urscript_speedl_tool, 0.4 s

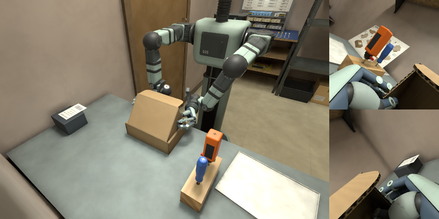R -133 463 634, -20 3 -98, -98 -1 20, 11, tips 13 28 103, 21 53 106, 3 51 105, -11 50 102. L 53 475 526, -84 3 -55, -55 0 84, 1, tips 14 -29 104, 22 -41 105, 2 -43 104, -10 -41 102. Base. Camera 1391, -1 61 79, 100 2 0

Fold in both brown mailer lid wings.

speedl(in_tool([0.000, 0.000, 0.000, 0.00, 0.00, 0.00]), a=5) # right
rq_move(96) # right
set_thumb([0.000, -0.037, 0.002]) # right
set_index([-0.011, 0.040, -0.005]) # right
set_middle([0.003, 0.052, -0.005]) # right
set_ring([0.000, 0.029, 0.000]) # right
speedl(in_tool([0.000, 0.000, 0.000, 0.00, 0.00, 0.00]), a=5) # left
rq_move(255) # left
set_thumb([0.000, 0.000, 0.000]) # left
set_index([-0.001, -0.006, 0.004]) # left
set_middle([0.000, 0.000, 0.000]) # left
set_ring([-0.002, -0.004, 0.001]) # left
set_base([0.000, 0.000, 0.000])
